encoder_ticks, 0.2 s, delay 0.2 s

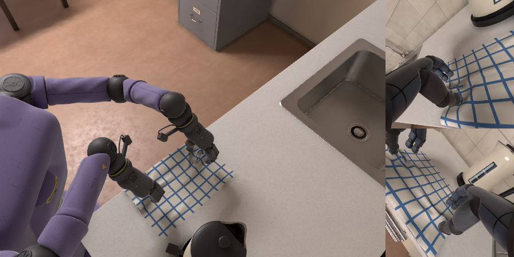R joints 130 5 -103 95 81 -93 114, 545 2 44, 1 0 -100, 89 -45 0, 43, tips 17 11 106, 26 70 106, 7 70 106. L joints 90 21 -48 77 52 -87 19, 693 135 43, 0 0 -100, -93 38 0, 43, tips 17 -11 105, 26 -70 107, 7 -70 107. Torso joints 195. Camera 683 -332 919, -2 54 -84, 100 6 2
3526,2100,882,3133,2971,986,3351,43,17,11,106,26,70,106,7,70,106,3070,2282,1503,2924,2643,1058,2262,43,17,-11,105,26,-70,107,7,-70,107,195

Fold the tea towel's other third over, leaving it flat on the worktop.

3549,2104,910,3110,2994,964,3312,44,17,11,106,26,70,106,7,70,106,3111,2267,1514,2894,2655,1031,2251,44,17,-11,105,26,-70,107,7,-70,107,195
